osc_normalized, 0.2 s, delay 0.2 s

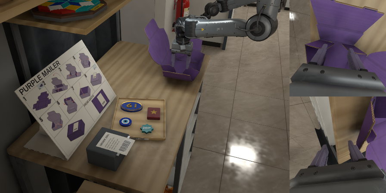R 412 -187 70, 41 41 -81, -20 91 36, 60. L 356 174 88, 1 0 -100, 99 13 1, 61. Base. Camera 16 1374 771, 33 -74 -58, -91 -41 1

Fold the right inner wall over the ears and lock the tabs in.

[0.000, 0.000, 0.000, 0.000, 0.000, 0.000, -0.28, -0.001, -0.002, -0.011, 0.004, -0.009, 0.003, 0.11, 0.000, 0.000, 0.000]
